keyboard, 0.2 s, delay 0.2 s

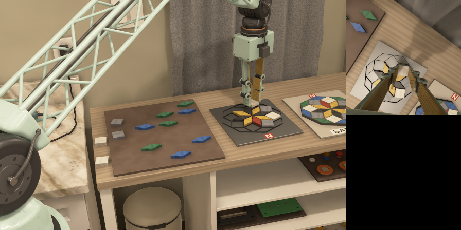R 242 737 1467, 0 100 0, 78 0 62, 38. Camera 792, -3 48 88, 100 6 0

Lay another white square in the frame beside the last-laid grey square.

> f3 x4
